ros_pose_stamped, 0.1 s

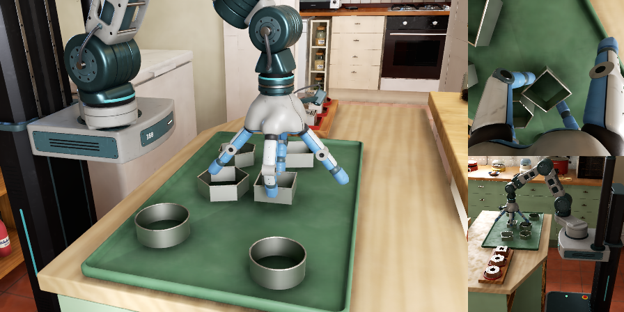R 525 -196 49, 1 0 -100, 5 -100 0, 64, tips 0 -41 157, 117 0 145, 0 43 157, -117 0 144. Base. Camera 673 -891 383, -29 88 -38, 95 30 -3
pose: {position: {x: 0.5253, y: -0.1957, z: 0.0487}, orientation: {x: 1.000, y: 0.024, z: 0.003, w: 0.002}}
gripper: {position: 0.0641}
thumb: {thumb_x: 0.0000, thumb_y: -0.0405, thumb_z: 0.1572}
index: {index_x: 0.1168, index_y: 0.0000, index_z: 0.1445}
middle: {middle_x: 0.0000, middle_y: 0.0426, middle_z: 0.1575}
ring: {ring_x: -0.1169, ring_y: 0.0000, ring_z: 0.1444}
base: {forward: 0.0000, left: 0.0000, turn_left: 0.000}

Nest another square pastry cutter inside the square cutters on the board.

pose: {position: {x: 0.5251, y: -0.1928, z: 0.0758}, orientation: {x: 1.000, y: 0.024, z: 0.003, w: 0.002}}
gripper: {position: 0.0495}
thumb: {thumb_x: 0.0000, thumb_y: -0.0325, thumb_z: 0.1552}
index: {index_x: 0.1097, index_y: 0.0000, index_z: 0.1495}
middle: {middle_x: 0.0000, middle_y: 0.0297, middle_z: 0.1545}
ring: {ring_x: -0.1104, ring_y: 0.0000, ring_z: 0.1489}
base: {forward: 0.0001, left: 0.0000, turn_left: 0.000}
